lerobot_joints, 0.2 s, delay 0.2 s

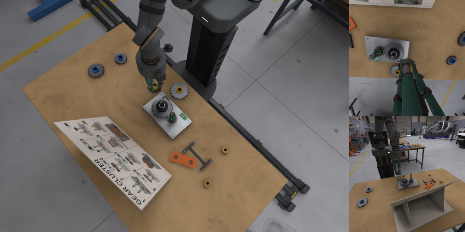R joints -11 -15 27 123 -10 36 -32, 491 159 185, -1 -1 -100, 76 -65 0, 32. Torso joints 886. Base. Camera 719 495 953, -24 -22 -94, -74 67 3
{"j1.pos": -10.5, "j2.pos": -15.1, "j3.pos": 26.7, "j4.pos": 123.2, "j5.pos": -9.6, "j6.pos": 35.5, "j7.pos": -32.4, "grip.pos": 25, "t1.pos": 885.6, "forward.pos": 0.0, "left.pos": 0.0, "turn_left.pos": 0.0}

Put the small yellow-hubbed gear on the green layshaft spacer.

{"j1.pos": -18.8, "j2.pos": -16.4, "j3.pos": 32.5, "j4.pos": 110.7, "j5.pos": -11.6, "j6.pos": 43.1, "j7.pos": -27.0, "grip.pos": 19, "t1.pos": 885.6, "forward.pos": 0.0, "left.pos": 0.2, "turn_left.pos": 0.0}
